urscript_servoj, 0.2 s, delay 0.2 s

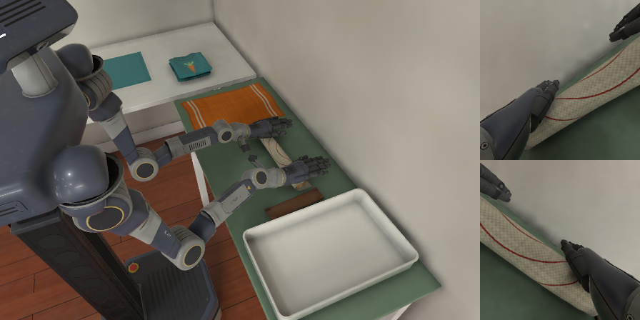R joints -6 25 -23 63 -34 -30 50, 655 -38 786, 47 4 -88, 88 6 47, 28, tips 51 104 75, 27 142 99, 4 153 103, -18 145 98, -40 122 85. L joints -33 19 41 73 -7 -23 -5, 640 184 786, 47 2 -88, -88 -6 -47, 29, tips 51 -104 76, 27 -143 97, 5 -153 102, -17 -142 101, -40 -123 85. Torso joints 574. Base. Camera 221 -669 1681, 21 66 -72, 93 -36 -6
servoj([-0.1109, 0.4424, -0.4007, 1.0912, -0.5911, -0.5242, 0.8646]) # right
rq_move(180) # right
set_thumb([0.051, 0.104, 0.075]) # right
set_index([0.027, 0.142, 0.099]) # right
set_middle([0.004, 0.153, 0.103]) # right
set_ring([-0.018, 0.145, 0.098]) # right
set_little([-0.040, 0.122, 0.085]) # right
servoj([-0.5774, 0.3323, 0.7123, 1.2788, -0.1302, -0.4006, -0.0847]) # left
rq_move(178) # left
set_thumb([0.051, -0.104, 0.076]) # left
set_index([0.027, -0.143, 0.097]) # left
set_middle([0.005, -0.153, 0.102]) # left
set_ring([-0.017, -0.142, 0.101]) # left
set_little([-0.040, -0.123, 0.085]) # left
set_torso([0.574])
set_base([0.000, 0.000, 0.0000])

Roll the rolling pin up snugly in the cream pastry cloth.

servoj([-0.1429, 0.5606, -0.3807, 0.9115, -0.6208, -0.4665, 0.9249]) # right
rq_move(181) # right
set_thumb([0.051, 0.104, 0.074]) # right
set_index([0.027, 0.144, 0.096]) # right
servoj([-0.4670, 0.4504, 0.6697, 1.1190, -0.1139, -0.3543, -0.1759]) # left
rq_move(180) # left
set_thumb([0.050, -0.105, 0.075]) # left
set_middle([0.005, -0.153, 0.101]) # left
set_ring([-0.018, -0.145, 0.097]) # left
